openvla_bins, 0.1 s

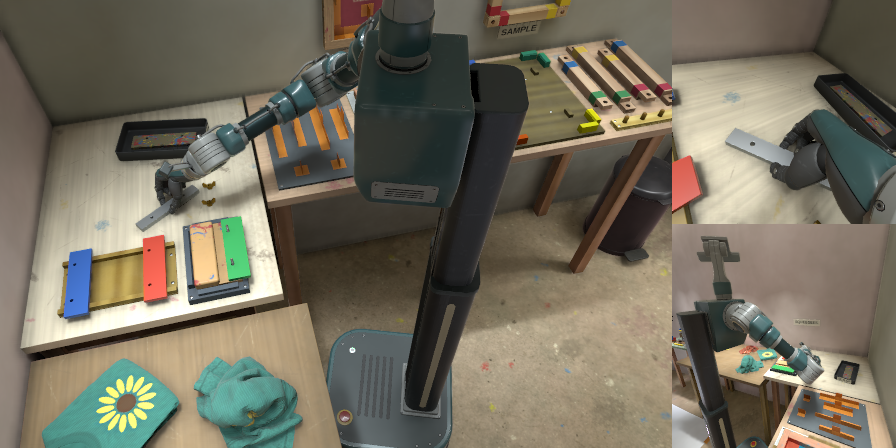R -418 -47 1332, -24 81 53, -76 -50 41, 11, tips 16 28 124, 15 64 125, 6 44 67, -10 40 60, -21 39 54. Base. Camera 1005, -1 -64 -77

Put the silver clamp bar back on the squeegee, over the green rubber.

128 126 125 128 128 128 1 128 128 128 128 128 128 128 128 128 128 128 128 128 128 128 128 128 128
